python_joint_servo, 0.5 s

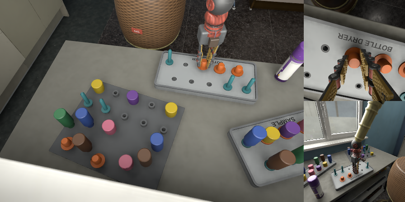R joints -52 17 39 101 0 22 26, 325 378 58, 1 1 -100, -44 90 0, 27. Torso joints 338. Base. Camera 932 406 711, -46 -22 -86, -37 93 -4
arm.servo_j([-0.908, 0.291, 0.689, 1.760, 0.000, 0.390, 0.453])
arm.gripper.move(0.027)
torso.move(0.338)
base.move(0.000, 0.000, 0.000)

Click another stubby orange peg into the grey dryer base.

arm.servo_j([-0.911, 0.337, 0.706, 1.735, -0.016, 0.364, 0.471])
arm.gripper.move(0.021)
